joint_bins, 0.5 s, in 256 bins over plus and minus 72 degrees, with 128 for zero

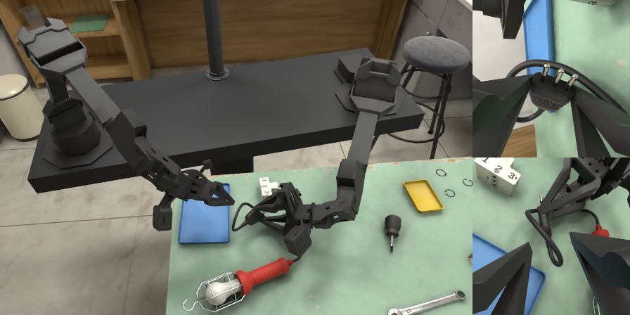R joints 34 23 95 54 39 48, 448 -79 112, 13 71 -69, 73 40 56, 34. L joints 33 60 50 67 77 -27, 454 -1 44, -43 -80 -43, 36 29 -89, 33. Camera 933 -122 760, -68 10 -72, 19 98 -4

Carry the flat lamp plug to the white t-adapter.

131 139 119 127 127 139 133 128 128 128 128 128 128 110
